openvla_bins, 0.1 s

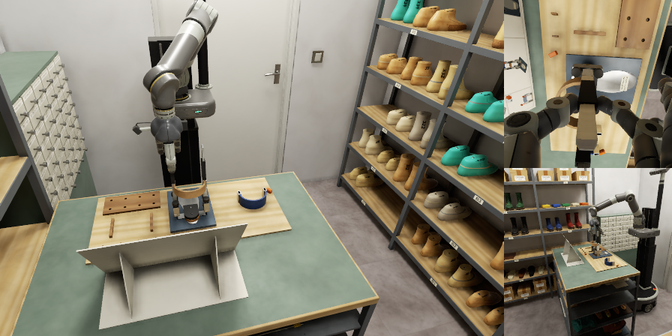R -276 -17 1091, -4 84 55, -27 -53 80, 20, tips 0 -23 176, 30 98 175, 0 20 178, -30 100 175. Base. Camera 858, 4 -84 -55

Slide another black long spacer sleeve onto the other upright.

128 128 128 128 128 128 10 128 124 129 128 128 128 128 133 130 128 128 128 128 128 128
